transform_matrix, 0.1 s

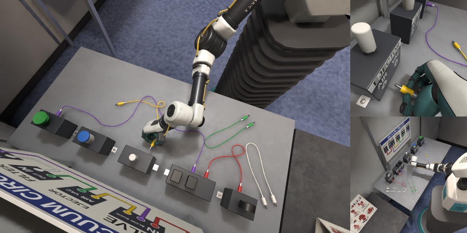R 432 -627 33, 47 -4 -88, -39 -91 -17, 3, tips 18 32 107, 19 55 109, 6 45 62, -10 43 56, -22 42 51. Base. Camera 567 -541 718, -35 2 -94, 3 100 0
matrix: 0.795 -0.387 0.467 0.432 -0.419 -0.907 -0.037 -0.627 0.438 -0.166 -0.883 0.033; gripper: 0.003; thumb: 0.018 0.032 0.107; index: 0.019 0.055 0.109; middle: 0.006 0.045 0.062; ring: -0.010 0.043 0.056; little: -0.022 0.042 0.051
base: 0.000 0.000 0.000

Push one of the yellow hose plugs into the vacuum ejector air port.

matrix: 0.797 -0.369 0.478 0.439 -0.407 -0.913 -0.026 -0.622 0.446 -0.173 -0.878 0.026; gripper: 0.000; thumb: 0.019 0.036 0.104; index: 0.021 0.044 0.103; middle: 0.007 0.044 0.063; ring: -0.011 0.044 0.055; little: -0.021 0.042 0.051
